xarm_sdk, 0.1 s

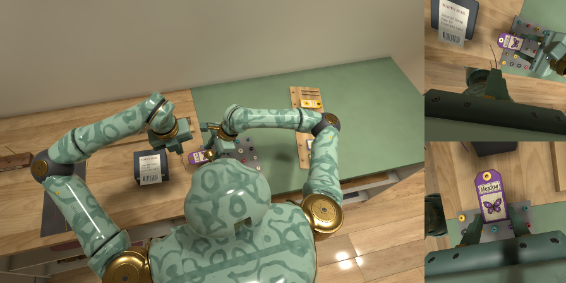R 455 -52 101, -1 41 -91, 100 0 -1, 49. L 411 63 259, 0 -18 -98, 1 -98 18, 0. Base. Camera 20 85 964, 48 -15 -86, -27 -96 2
right.set_servo_cartesian([455.3, -52.3, 101.4, -179.4, -24.1, 89.8])
right.set_gripper_position(376)
left.set_servo_cartesian([411.3, 63.3, 259.4, 169.8, 0.4, 0.4])
left.set_gripper_position(0)
base.move(0.0, 0.0, 0.0)

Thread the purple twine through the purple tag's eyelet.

right.set_servo_cartesian([439.0, -30.3, 103.3, -179.4, -24.1, 89.9])
right.set_gripper_position(307)
left.set_servo_cartesian([411.2, 63.8, 259.4, 169.8, 0.3, 0.4])
left.set_gripper_position(2)
